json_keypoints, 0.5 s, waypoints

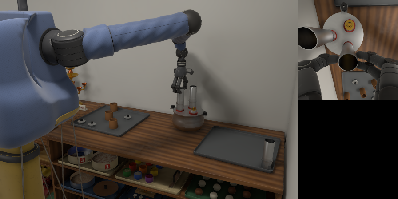R 891 -411 248, 1 0 -100, -99 10 -1, 42, tips 0 -35 158, 15 30 160, -15 30 160. Base. Camera -838 -1066 823, 84 43 -32, 46 -89 -1
{"arm": {"points": [889.9, -411.2, 367.7, 921.8, -413.9, 248.0, 859.9, -407.7, 247.5], "thumb": [0.0, -35.1, 158.2], "index": [15.2, 29.6, 160.5], "middle": [-15.2, 29.6, 159.8]}, "base": [0.0, 0.0, 0.000]}

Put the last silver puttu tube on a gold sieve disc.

{"arm": {"points": [885.7, -419.8, 402.3, 932.9, -425.1, 282.7, 840.4, -413.7, 282.0], "thumb": [0.0, -49.6, 176.1], "index": [15.2, 47.7, 177.5], "middle": [-15.2, 47.0, 177.8]}}
